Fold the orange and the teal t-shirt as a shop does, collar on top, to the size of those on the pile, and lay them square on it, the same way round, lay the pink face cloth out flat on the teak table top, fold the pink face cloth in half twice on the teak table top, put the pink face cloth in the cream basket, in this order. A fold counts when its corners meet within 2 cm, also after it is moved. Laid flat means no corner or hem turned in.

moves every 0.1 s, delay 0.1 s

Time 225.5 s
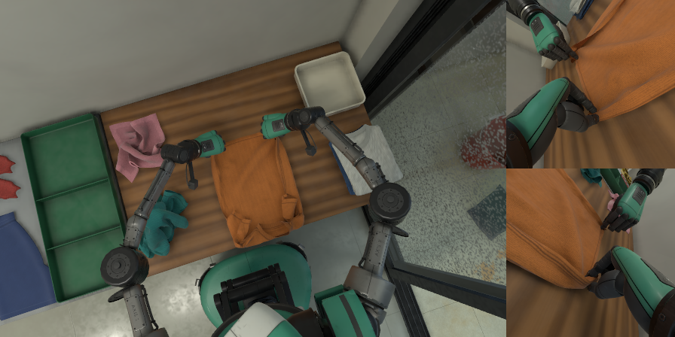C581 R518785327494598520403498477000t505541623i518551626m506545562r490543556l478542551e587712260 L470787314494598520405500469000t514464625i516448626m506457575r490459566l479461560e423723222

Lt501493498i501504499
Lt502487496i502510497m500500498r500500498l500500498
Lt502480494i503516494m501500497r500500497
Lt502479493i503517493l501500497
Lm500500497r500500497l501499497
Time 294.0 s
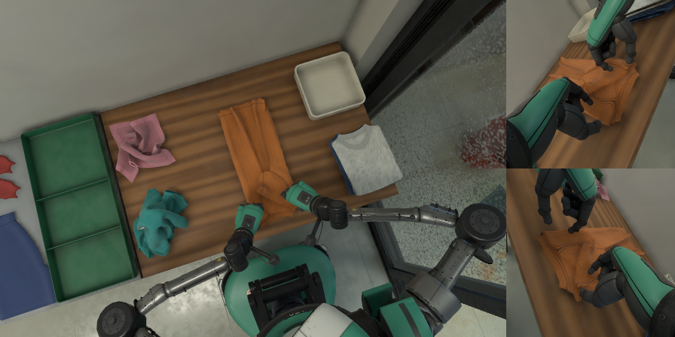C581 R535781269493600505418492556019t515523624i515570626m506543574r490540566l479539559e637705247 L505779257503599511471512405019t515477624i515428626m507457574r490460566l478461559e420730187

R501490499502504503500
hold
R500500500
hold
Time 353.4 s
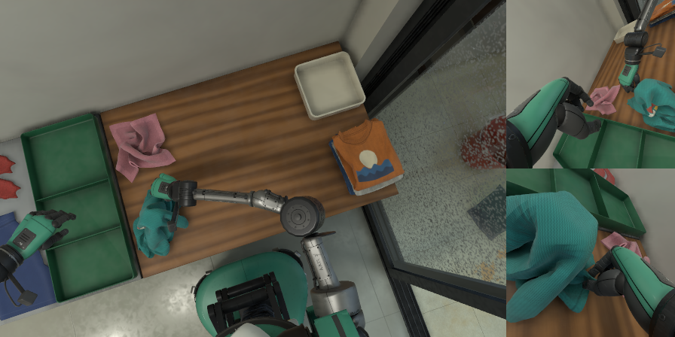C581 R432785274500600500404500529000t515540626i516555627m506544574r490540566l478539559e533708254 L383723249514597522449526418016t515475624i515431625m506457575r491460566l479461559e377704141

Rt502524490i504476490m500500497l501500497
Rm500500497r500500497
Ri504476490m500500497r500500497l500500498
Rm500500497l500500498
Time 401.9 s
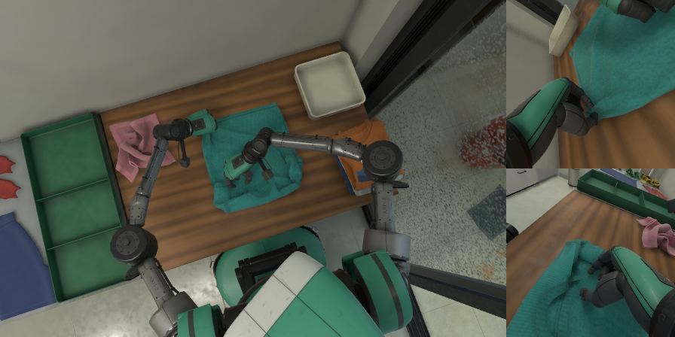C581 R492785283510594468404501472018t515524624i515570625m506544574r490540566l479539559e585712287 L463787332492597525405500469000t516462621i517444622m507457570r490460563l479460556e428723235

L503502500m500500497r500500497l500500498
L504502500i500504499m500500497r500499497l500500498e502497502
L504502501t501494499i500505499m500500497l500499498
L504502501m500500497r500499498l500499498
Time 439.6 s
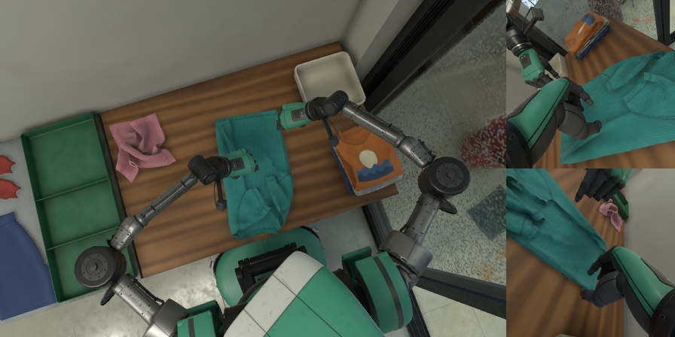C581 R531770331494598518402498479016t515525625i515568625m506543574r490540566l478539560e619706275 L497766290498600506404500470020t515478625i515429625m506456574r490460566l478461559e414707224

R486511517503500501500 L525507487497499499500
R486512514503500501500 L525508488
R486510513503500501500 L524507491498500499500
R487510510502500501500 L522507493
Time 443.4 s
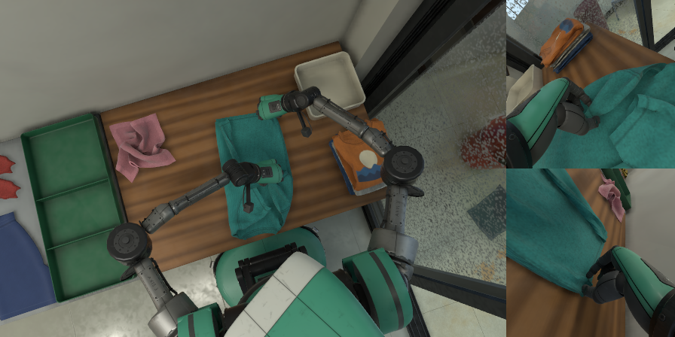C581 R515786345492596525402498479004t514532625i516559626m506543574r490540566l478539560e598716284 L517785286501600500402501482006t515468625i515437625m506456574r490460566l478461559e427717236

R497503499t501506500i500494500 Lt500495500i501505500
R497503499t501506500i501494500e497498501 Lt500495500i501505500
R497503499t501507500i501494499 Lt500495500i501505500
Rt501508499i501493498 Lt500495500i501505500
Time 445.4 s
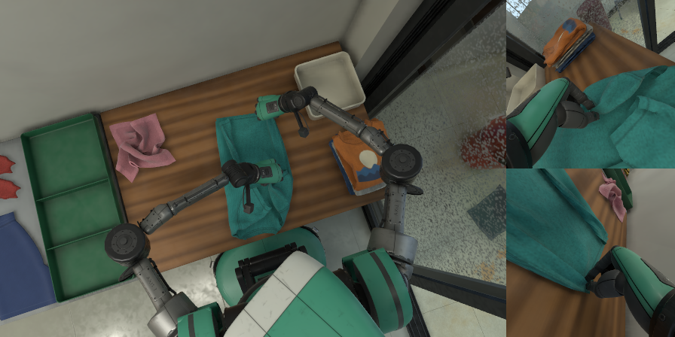C581 R514785344494597525402500479000t509541624i517551625m506544563r490542557l478542551e597714285 L517783286502600501402502479000t516461626i518447626m507456564r490459558l478459552e426716236

R501491499501501496500r500501499 L497489497500495498500l500499499
R500491499501502495500 L496490496500494497500r500499499
R498491499501502494500 L494491494501492496500r499498499e487491489
R495491499501502493500r500501500 L490492490501488496500e483489484
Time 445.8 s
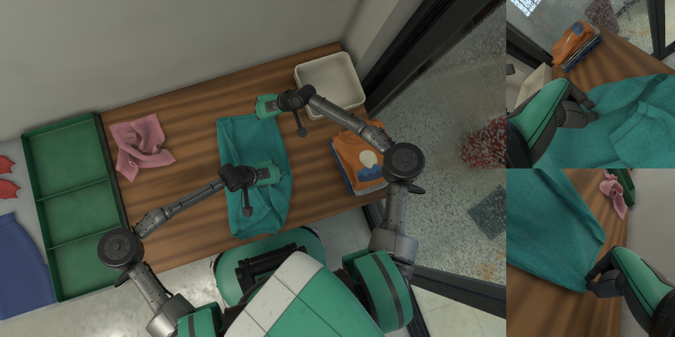C581 R514782344500596527402506481000t509541624i517551625m506545563r490542556l478542551e596711285 L516779285505600502404505472000t516461626i518447626m506455563r490458556l478458551e423714233

R492492498502502493500 L486492485501485496500
R490492498502503492500 L484493481502484496500
R490495497502503491500 L484496479502484496500
R490497498502503492500 L487497479502485496500
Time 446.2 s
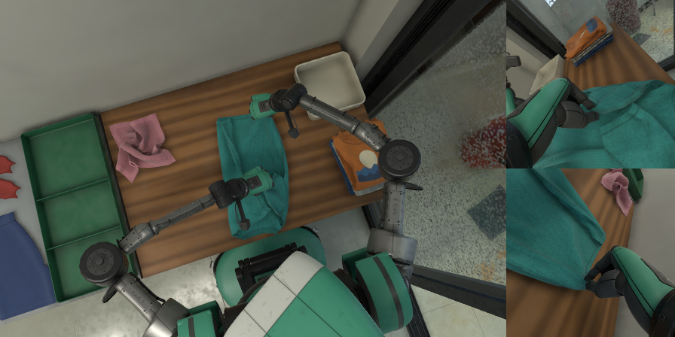C581 R511779343511595528403516485000t509541624i517551625m506545563r490543556l478542551e592706286 L510776279510599506412512454000t516461626i518447626m506455563r490457556l478458551e415710225

R491499499502503493500e482489502 L489500480501487497500
R491500499501503494500e483490501 L492501483501488497500
R492501499501502495500 L493503484501488498500
R493502498501502495500 L494504485501489498500
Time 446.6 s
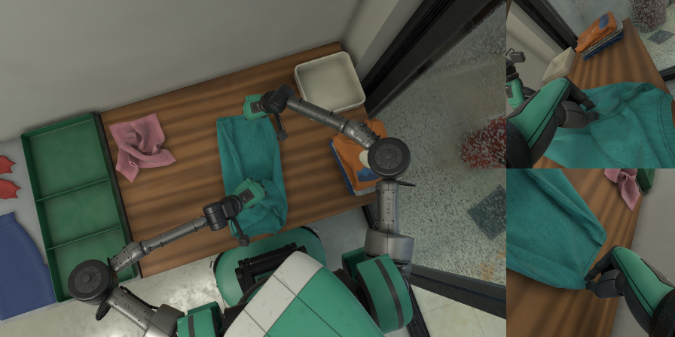C581 R508779343522593529404526489000t509541624i517551625m506545563r490543556l478542551e585701287 L506776272513599511423517439000t516461626i518447626m506455563r490457556l478458551e408713214

R494502498501502495500 L495504487502490499500
R494502498501502496500 L496505489502492499500
R495503499501501497500 L497505491501493499500
R496502499501501498500 L498504493500495499500
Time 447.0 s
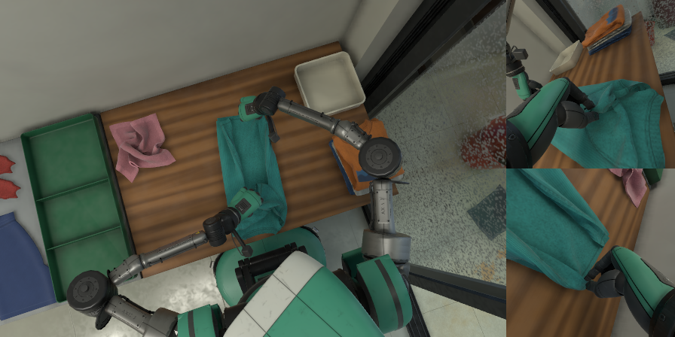C581 R506780342528591530405532492000t509541624i517551625m506545563r490543556l478542551e580700287 L504778267514598515432520430000t516461626i518447626m506455563r490457556l478458551e406719207

hold
hold
hold
hold
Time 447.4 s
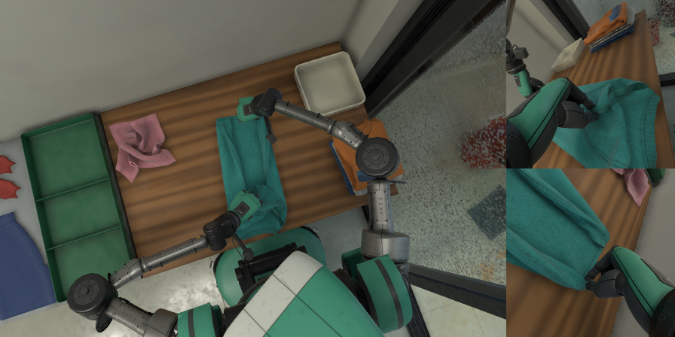C581 R505780342529591530406533493000t509541624i517551625m506545563r490543556l478542551e578700287 L504779266514598515435521427000t515460626i518447626m506455563r490457556l478458551e405721205

R500500500
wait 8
R499500500 L498500499501499500500
R498500499 L496500498
R496501498 L493501497
R495501498 L492501497
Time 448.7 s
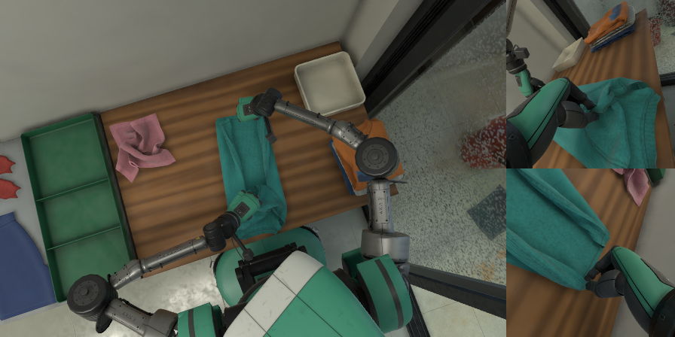C581 R505780342529591530406533493000t509541624i517551625m506545563r490543556l478542551e577700287 L503779266514598516435521427000t515460626i518447626m506455563r490457556l478458551e405721204

R495501499 L491501496500499500500
R494501499 L490501496
R494501498 L489502495500499500500
R494501498 L489501495500499500500
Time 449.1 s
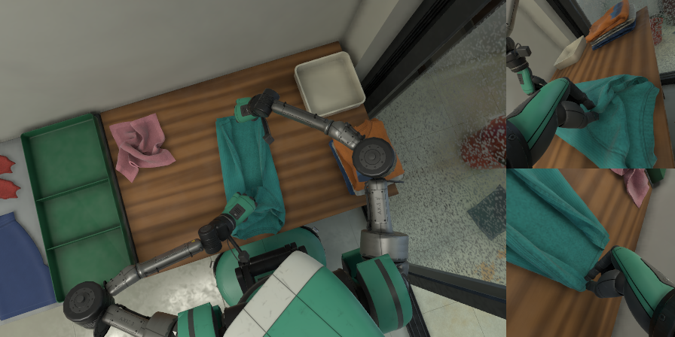C581 R503781342529591530406533493000t509541624i517551625m506545563r490543556l478542551e576701287 L499779264514598516436521426000t515460626i518447626m506455563r490457556l478458551e403720199

R495501499 L490501496
R495501499 L491501497499499500500
R496501499 L492501497e498494493
R496501499 L494501497500499500500
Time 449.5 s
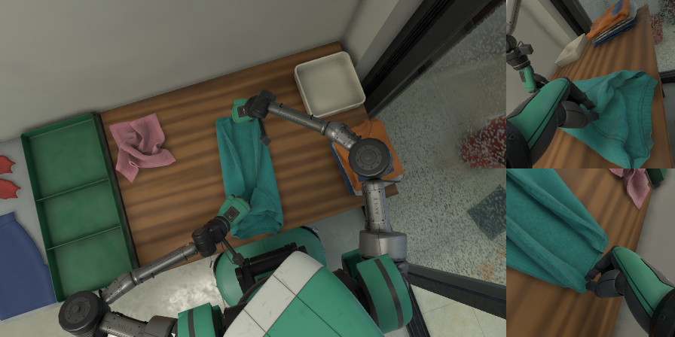C581 R500781341529591530406533493000t509541624i517551625m506545563r490543556l478542551e574702287 L495780263514598516437521425000t515460626i518447626m506455563r490457556l478458551e402719194

R498500499
hold
hold
hold
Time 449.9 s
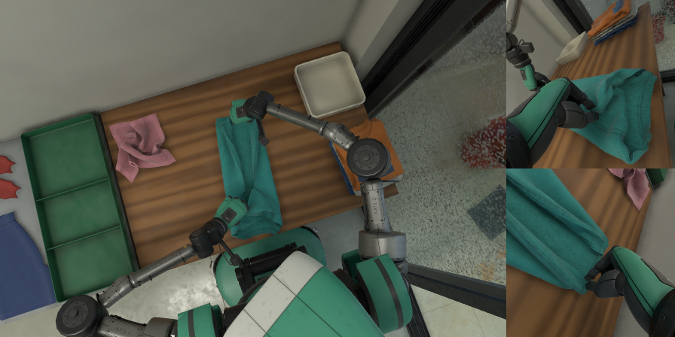C581 R499782341529591530406533493000t509541624i517551625m506545563r490543556l478542551e573702287 L494780262514598516437521425000t515460626i518447626m506455563r490457556l478458551e401718193

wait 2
R501500500t507513496i502487495 L499499499t501484494i501515494m500500501r500500501
R503500500t507501499i500500499m500499504r500498504l500500502 L498499498t500496497i499503498m500501505r500500503l501502502
R504500500t506486500i498515500m500500506r500496506l501497505 L498499497t500509499i497491499m500502508r500502507l500501504
R504499500t506481500i498521500m500498508r500498505l501498504 L498499497t500513499i497486499m500500506r500502508l500502505
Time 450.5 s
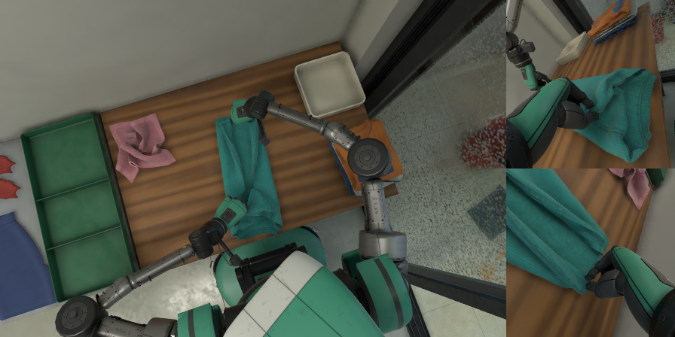C581 R500782341529591530406533493000t509540624i517552625m506544565r490542558l478542552e574702287 L493780261514598516437521425000t515461625i517446626m506456566r490457558l478460552e401718192

R503499500t504482500i498520499m500498505l501498506 L498499497t500514500i498485499m500500504
R503499501t501491500i499510500m500499504r500500502 L498499497t500508500i499492500m500500502r500501503l501500502
R504500501i500502500r500500502 L498499497t500502500i500498500m500500502r500500502l501500502
R504500500m500501502r500500502 L498499498m500500502
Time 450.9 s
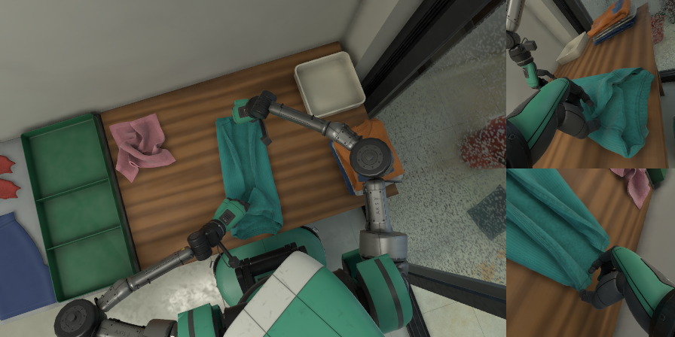C581 R501782341529591530406533493021t515522624i515573625m506542572r490540563l479539559e575702287 L492780260514598516437521425015t515474624i515432625m507456572r490460565l478461557e401717190

R504500500t500501500r500500502 L498499498m500500502r500500501l500500502
R503499500m500501501r500500502 L498499498l500500502
R503499500
R503499500
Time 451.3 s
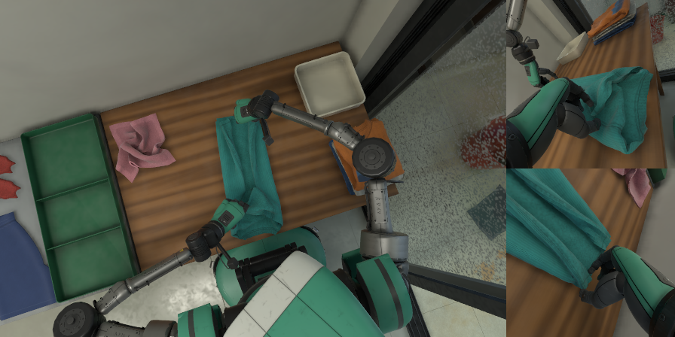C581 R503782341529591530406533493020t515522624i515572625m506543574r490540565l479539559e576702287 L491780260513598516437521425014t515474624i515432625m507456574r490460566l478461559e401717189

hold
R502500500
hold
hold
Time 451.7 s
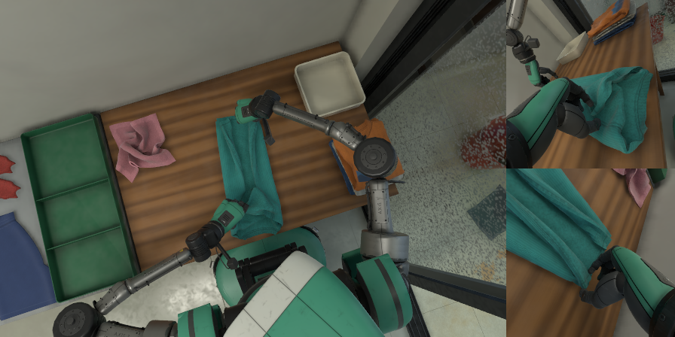C581 R504782341529591530406533493020t515522624i515572625m506544574r490540566l479539559e577701287 L492780259513598516437521425014t515474624i515432625m507456574r490460566l478461560e401717188

hold
R503498500499499503500 L500498500
R506496500498498507500e517500499 L500497500499500500500
R509495499498497510500 L500497500
R509496499498497511500
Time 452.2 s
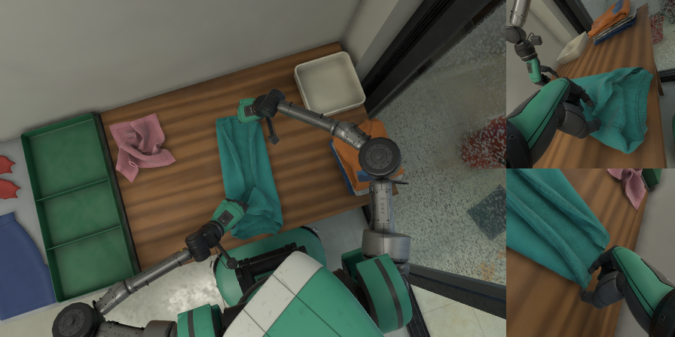C581 R505781341523593529404527490020t515522624i515572625m506544574r490540566l479539559e580702287 L491779260514598515437521425014t515474624i515432625m507456574r490460566l478461560e400716188

R506498499499498508500
hold
hold
hold
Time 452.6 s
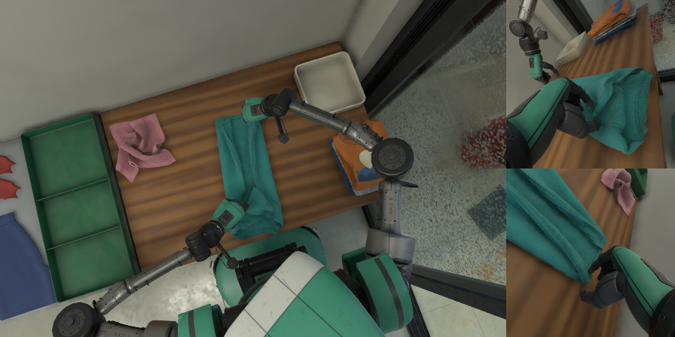C581 R507780341514595529402518488020t515522624i515572625m506544574r490540566l479539559e587703287 L492779260513598515437520425014t515474624i515432625m507456574r490460566l478461560e401716189

hold
hold
R503499500499499504500 L500498501499500501500
R505499499498498508500 L499497502499500502500
R508500498497497511500 L499495504498500502500
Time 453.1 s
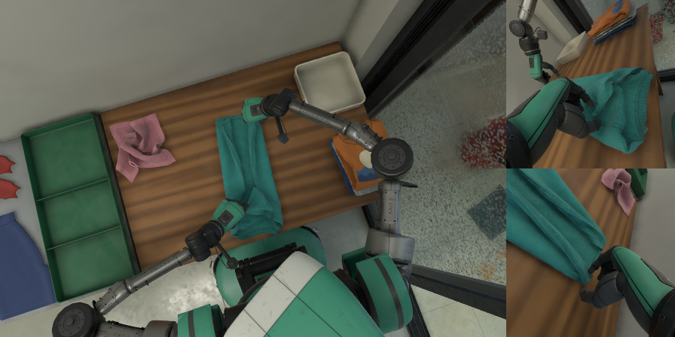C581 R506780341513595528402517487020t515522624i515572625m506544574r490540566l479539559e588704287 L491779260513598515437520425014t515474624i515432625m507456574r490460566l478461560e401716189

R508501497497496513500 L499494504498500502500
R507500497497496514500 L498492505497500503500
R506501496497496515500 L497491506497500503500
R505502495497496514500 L495490507497499503500
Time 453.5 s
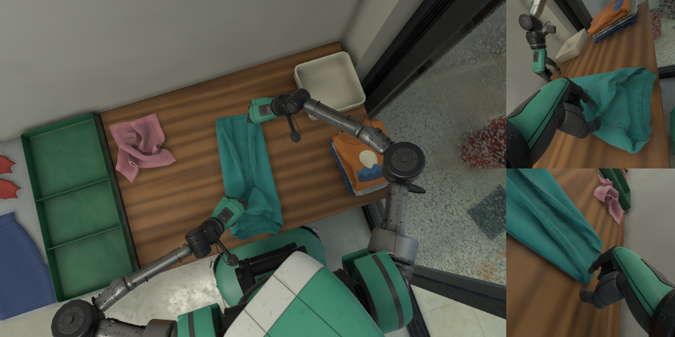C581 R509780340495597525402499482020t515522624i515572625m506544574r490540566l479539559e597710285 L491777261510599512437516424014t515474624i515432625m507456574r490460566l478461560e401714191

R504505494497497513500 L494489507497498503500
R503505494497497512500 L493488507497498503500
R502506495498497512500 L492488507497498503500
R498504496499498508500e503511497 L491489507498497502500
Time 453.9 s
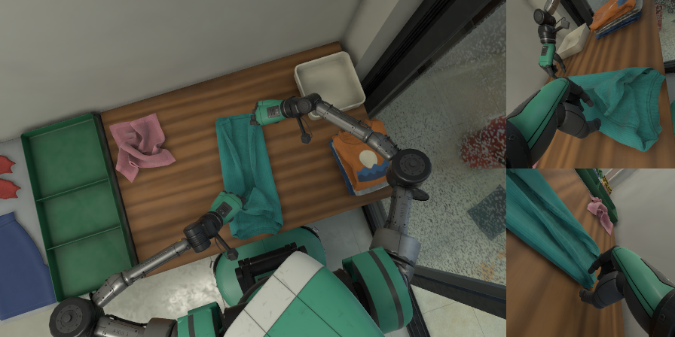C581 R510782337476595521404481478020t515522624i515572625m506544574r490540566l479539559e603719282 L488772264506600508438510422014t515474624i515432625m507456574r490460566l478461560e401712194

R492502496499499504500e497503500 L490490507499496501500
R484499496 L489491507499496500500
R480499494 L489491506500496500500
R479499494 L490493505500497500500
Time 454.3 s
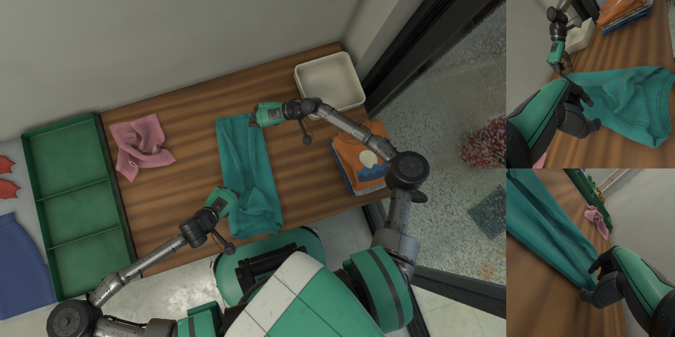C581 R507782336468593519407473476020t515522624i515572625m506544574r490540566l479539559e603721282 L484768266504600506442507419014t515474624i515432625m507456574r490460566l478461560e401709193

R480498495501500499500 L491494505500497500500
R481498495501501498500 L491496504500497500500
R481499495501501498500 L492496504500497500500
R482499494500501498500 L492497503500497500500
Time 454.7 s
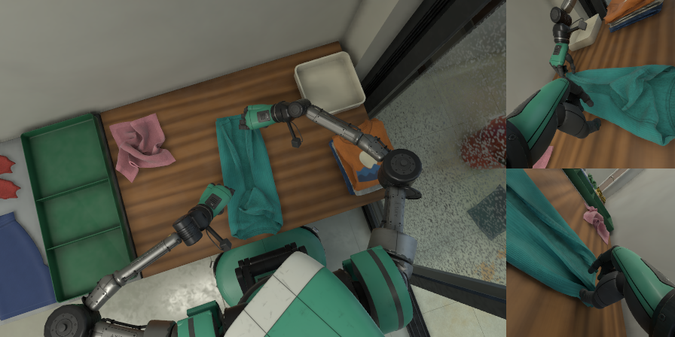C581 R499782334470593519406475476020t515522624i515572625m506544574r490540566l479539559e598721283 L480766268504600506445507417014t515474624i515432625m507456574r490460566l478461560e400708191

R483498495500501497500e486491505 L493497503500497500500
R484498496e487491505 L493498502500497500500
R486498497501500498500 L494498501
R488500497 L495499501500499500500
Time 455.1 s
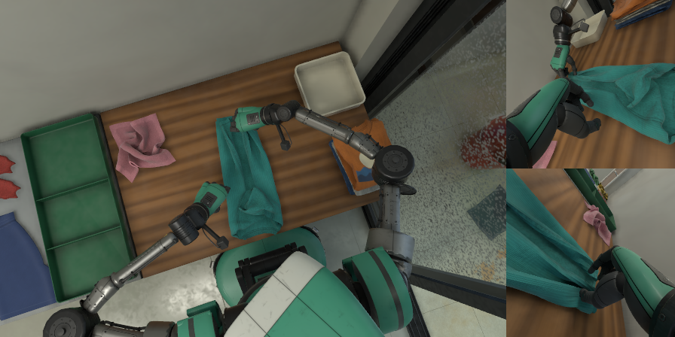C581 R491782332473594520405478477020t515522624i515572625m506544574r490540566l479539559e593718285 L477765270504600506449507414014t515474624i515432625m507456574r490460566l478461560e400708189

R489497498501500499500 L496499501500499500500
R494499498
R498499499
hold
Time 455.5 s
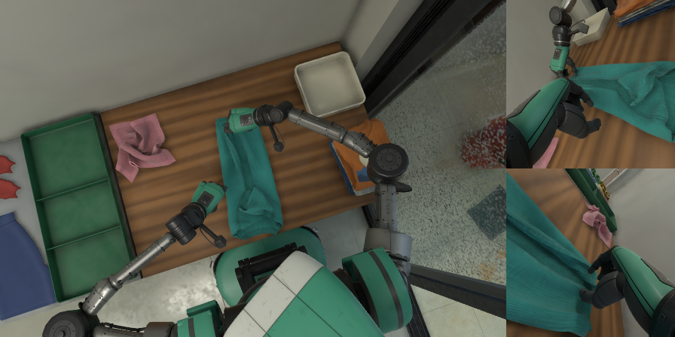C581 R487781331475595521405480477020t515522624i515572625m506544574r490540566l479539559e589717286 L476764270504600506450507414014t515474624i515432625m507456574r490460566l478461560e400708188

hold
R501492499499503499500t500501500i500498500
R503483498498505497500t500504500i500496500
R504475497497507496500t500501500i500499500
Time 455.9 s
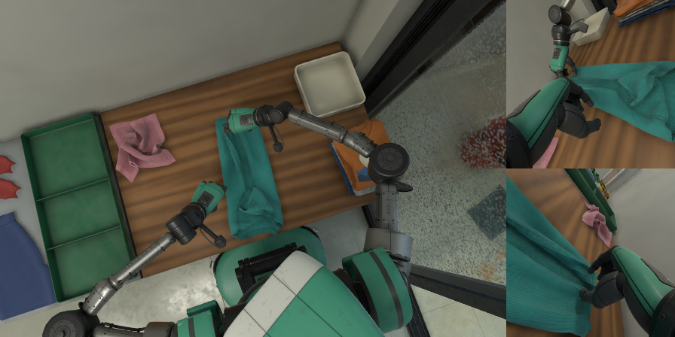C581 R488780331476595520404480480019t515523624i515571625m506544574r490540566l479539559e590716286 L476765270504600506450507414014t515474624i515432625m507456574r490460566l478461560e400708188

R506475494497508496500
R508477491496510497500e509467498
R510480487495512497500
R514482481495514498500
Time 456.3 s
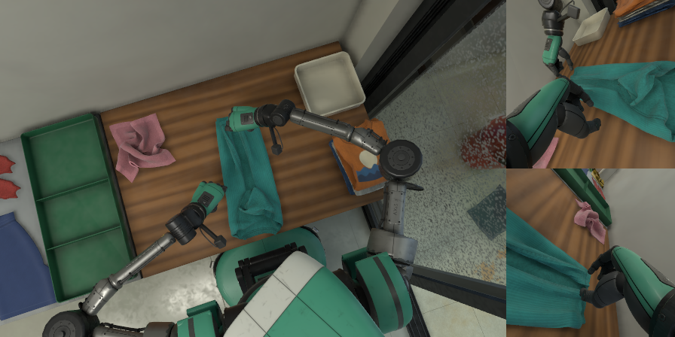C581 R491771328483597518402484492018t515524624i515570625m506544574r490540566l479539559e593705286 L476764270504600506450507414014t515474624i515432625m507456574r490460566l478461560e400708188

R516485475495516498500
R519487469494517499500e513454487 Le500501500
R520489466493518499500e511455484
R522493464493518499500e514467484
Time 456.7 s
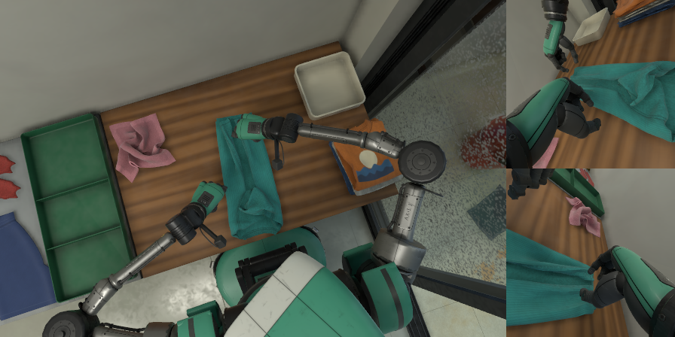C581 R498765317488598514402486515018t515524624i515570625m506544574r490540566l479539559e598688282 L476765270504600506450507414014t515474624i515432625m507456574r490460566l478461560e400708188

R521496465494518499500e522486487
R520498466494516499500e529511492
R519499469495515499500e533525494
R518500472496514499500e529525494
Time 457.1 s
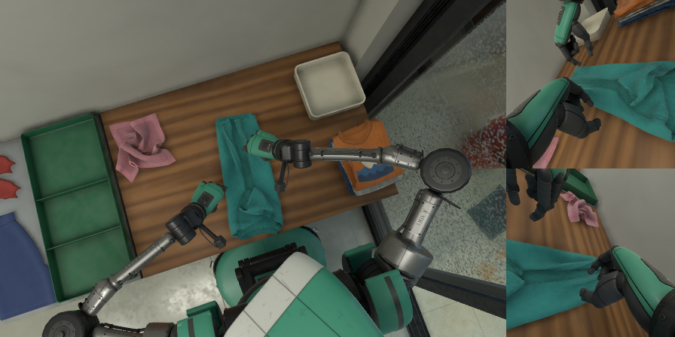C581 R506764303492599508408489538018t515524624i515570625m506544574r490540566l479539559e607682277 L476764270504600506450507414014t515474624i515432625m507456574r490460566l478461560e400708188

R517501474497513499500
R514500477497510499500
R512501480497508499500
R507501488
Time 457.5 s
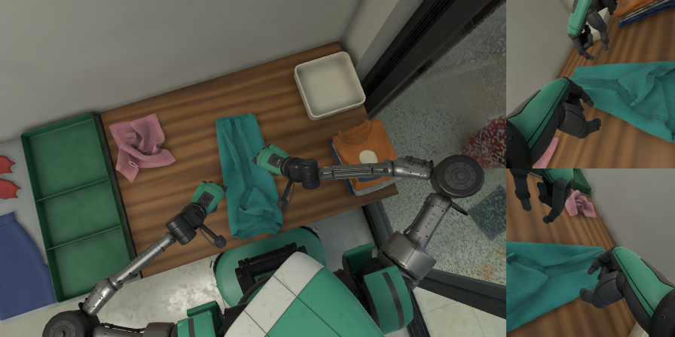C581 R513764293494600505415492553018t515524624i515570625m506544574r490540566l479539559e616689274 L476764270504600506450507414014t515474624i515432625m507456574r490460566l478461560e400708188

R502501495499502500500
R500500500
hold
hold
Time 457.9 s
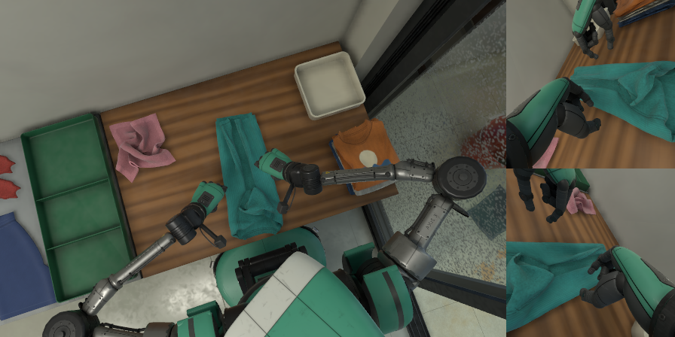C581 R514764290494600504417493555018t515524624i515570625m506544574r490540566l479539559e618690273 L476765270504600506450507414014t515474624i515432625m507456574r490460566l478461560e400708188

B496501498
B485505492
B469510483
B455515476
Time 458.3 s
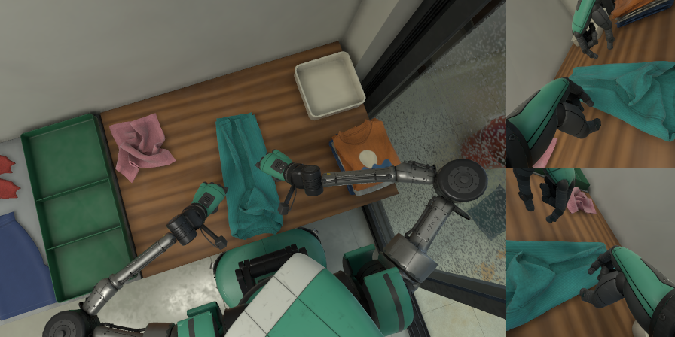C581 R515765288494600503418493556018t515524624i515570625m506544574r490540566l479539559e619690271 L477765268504600505449506414014t515474624i515432625m507456574r490460566l478461560e400708187

B447518472
B446518472
B452516474
B464512481
